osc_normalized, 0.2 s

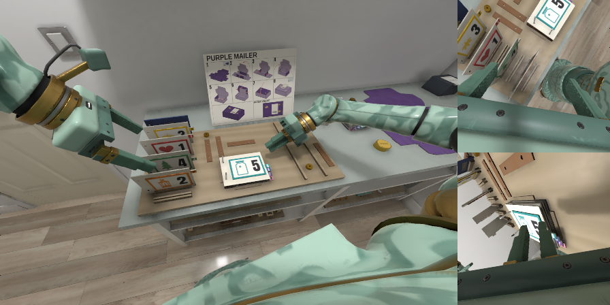R 440 -299 85, 7 78 -62, -28 -58 -77, 16. L 416 68 266, 8 -46 -88, -99 -17 0, 110. Base. Head -21 51. Camera 154 -27 504, 58 -22 -78, -36 -93 0

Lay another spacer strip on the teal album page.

[0.109, 0.057, -0.012, -0.254, 0.043, -0.353, 0.70, 0.000, 0.000, 0.000, 0.000, 0.000, 0.000, -1.00, 0.000, 0.000, 0.000, 0.000, 0.000]
